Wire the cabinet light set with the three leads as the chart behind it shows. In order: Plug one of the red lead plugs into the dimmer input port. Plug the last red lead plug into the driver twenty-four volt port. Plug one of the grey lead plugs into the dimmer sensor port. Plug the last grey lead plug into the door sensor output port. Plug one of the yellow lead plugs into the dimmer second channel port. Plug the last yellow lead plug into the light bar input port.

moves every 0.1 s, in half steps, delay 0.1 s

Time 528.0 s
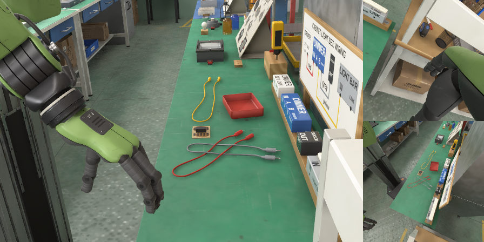C524 R473584377500600500595500469096t515488623i521606624m504606625r487607622e411474378

hold
Rm500498500
Ri498500500m500481499r500489501
Ri496500500m500456485r500458494
Ri495500500m502444462r502436467
Rm502457456r503448447
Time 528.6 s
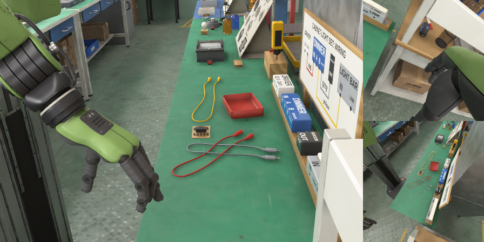C524 R473584377500600500595500469087t515488623i518605624m504574618r487579621e411474378

Ri498500500m502481468r502476456
Rr501496478
Rm500499494r500499493
Rm500500495r500500495
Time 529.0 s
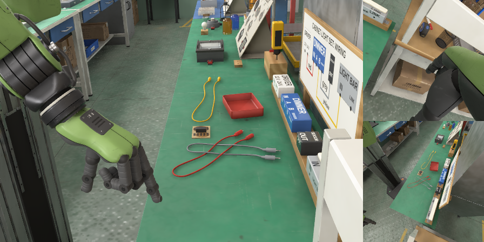C524 R473584377500600500595500469072t515488623i516605624m506544579r490540571e411474378

B500500502
B499500507
B497500514
B496500522
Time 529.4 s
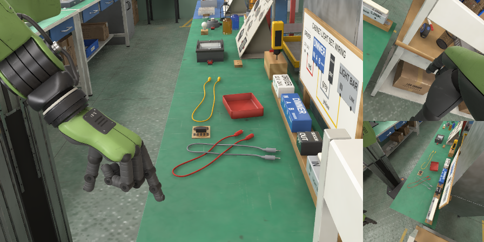C524 R475584378500600500595500470072t515488623i516605624m506544574r490540566e412474378

R501498502 B495500529
B495500536
R501500502 B493500543
R501500502 B492500549
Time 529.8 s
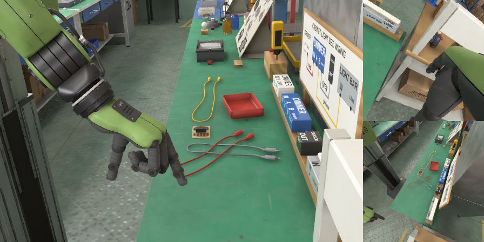C524 R484583387500600500598500479072t515488623i516605624m506544574r490540566e420474381

B491500554
R500498503 B491499559
B489499565
B488499569
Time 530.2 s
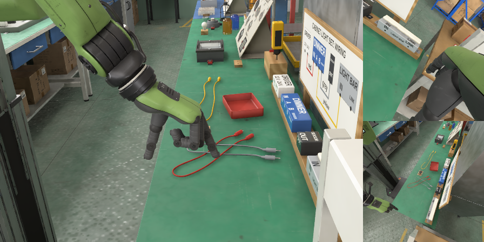C524 R499583406500600500600500496072t515488623i516605624m506544574r490540566e436474389

B488499573
B488499576
B487499578
B487499581
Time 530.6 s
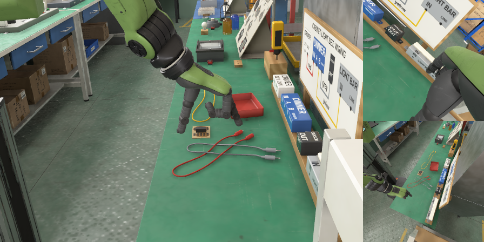C524 R513583434500600500598500518072t515488623i516605624m506544574r490540566e455473403

B487499583
B486499585
R500500503 B486499585
B486499584
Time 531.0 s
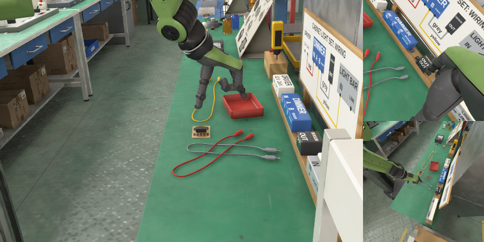C524 R520583468500600500591500542072t515488623i516605624m506544574r490540566e472473423

B486499583
B486499582
B487499581
B488499577
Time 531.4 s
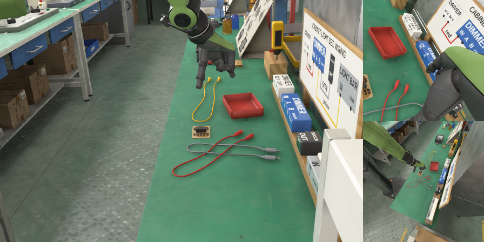C524 R519583503500600500577500563072t515488623i516605624m506544574r490540566e484473448

B488499574
B488499570
B489499566
R500498497 B490499561
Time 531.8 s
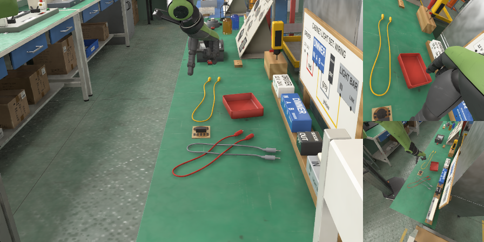C524 R511583533500600500562500579072t515488623i516605624m506544574r490540566e489473472

B491499555
B492499549
B493499544
R499500498 B494499537
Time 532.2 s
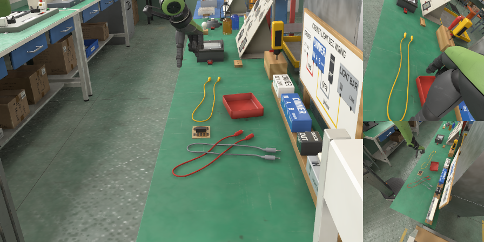C524 R501583553500600500548500588072t515488623i516605624m506544574r490540566e489473490

B495499530
B496499524
R502500499 B497499517
B499499509
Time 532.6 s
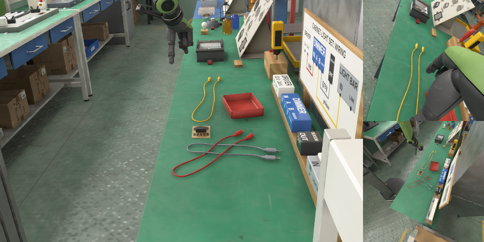C524 R495583563500600500540500592072t515488623i516605624m506544574r490540566e488474500

R502500499
hold
hold
hold
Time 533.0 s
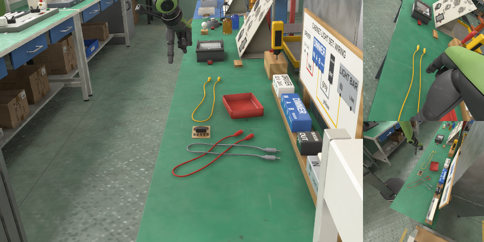C524 R494584564500600500539500592072t515488623i516605624m506544574r490540566e488474501

R516498492507510499500t500502501i500498501 B500500500
R539496481514522501500t500510501i499490501
R559496464523536502500t500512501i499489501
R574500451528548500500t500514501i500487500
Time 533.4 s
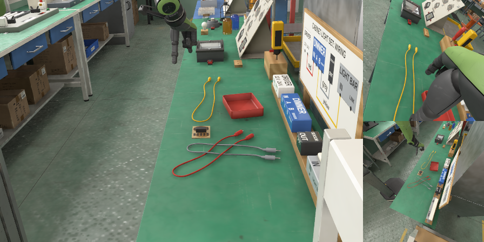C524 R500583562500600507549494587064t515492624i515599625m506544574r490540566e489476495

R582504442530556498500i500487490
R587508438530560498500t500504499i500487485
R584516435527562498500t500500497i501489484
R580524431524564498500t500504494i501491491
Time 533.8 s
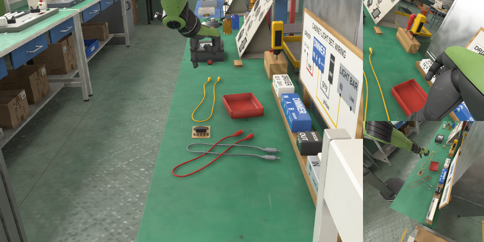C524 R518584550508596528580477555043t515504625i515581614m506544574r490540566e489493469

R575532427522564498500t501510486i502490496
R569542424518566500500t500511483i501490499
R559556424515568503500t501510487i501495500
R546566428512568505500t500509494i500495500
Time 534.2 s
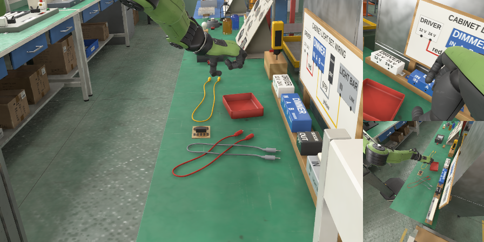C524 R535592533523591535596473507027t516515610i517569608m506544574r490540566e481516454

R531574435508566509500t501511498
R520580439503566513500t500505499i500498499
R502582449500562516500t500505498i501492497m500500498r500500498
R488580461497556518500t500501500i500499500m501500500r500500499
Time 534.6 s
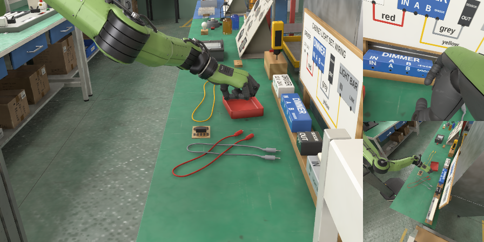C524 R540610519530592525589482459015t517525606i517566607m506544574r490540566e469542455

R477570475495546519500t501502501m500500501
R470558486496536517500t501503501r500500501
R472542495496526514500t501505498i501495498m500500499r500500499
R479528500498518510500t500502500i500500501m500500499r500500501
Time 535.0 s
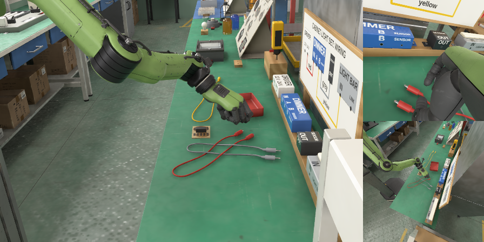C524 R535625514524596514574492433012t517528607i518565608m506543575r490540566e462556467

R490514501i500501500m500501500
R497504500498502501500t500499501m500500501
Ri500501500
R500498500500500500500
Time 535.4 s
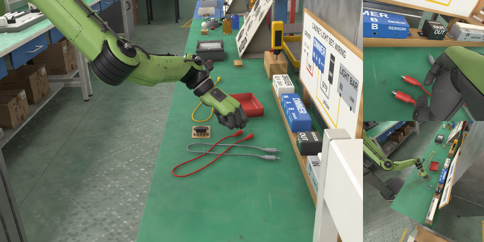C524 R533627514521597512570494429010t517529607i518565607m506544574r490540566e460559471

R500502503
R507510512503502503500
R514520523504502505500
R515530524507502505500
R511536519508502506500
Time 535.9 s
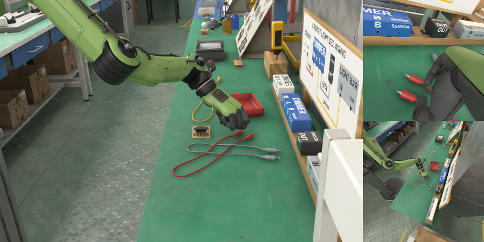C524 R534630516519597514570496428010t517529606i518565608m506543574r490540566e460560475

R505532512
R500522503503500503500t500504500i500496500
R502512496t500505500i500495500
R503504495
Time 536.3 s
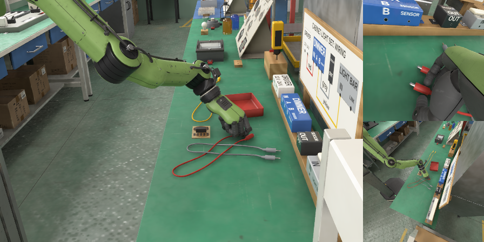C524 R536636519516597517569502428010t517529606i518564608m506543574r490540566e460562482

R503500497i501495500
Ri501495500
Rt500502500
Rt500501498i500497498r500500499
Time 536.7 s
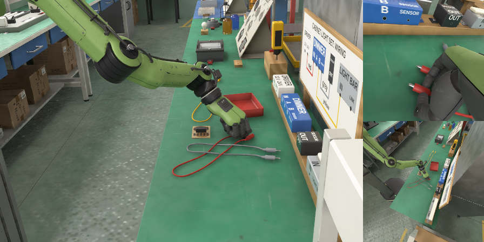C524 R536637518516597517569501428002t517534607i519558608m506543574r490540566e460562482

R500500500t501509494i501491494m500500497r500500497
Rt502516490i503485490
Rt503517490i504485490m500500497r500500497
Rt503518490i504483489m500500497r500500497
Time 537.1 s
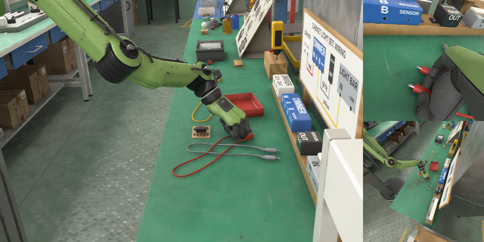C524 R536637518516597517569501428000t518535605i519556607m506543572r490540564e460562482

Rt502518490m500500497
R500496500m500500497r500500497
R500482500497502500500m500500497r500501497
R500464503493502498500
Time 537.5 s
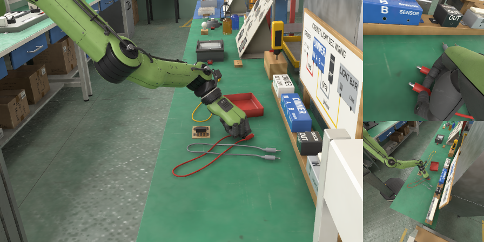C524 R536637518516597517569501428000t518536605i519556607m507544569r490540561e460562482

R494444508492504496500m500500497r500501497
R486430512492506496500
R476426515492510496500i504482488m500500497r500501498
R473430517495512497500
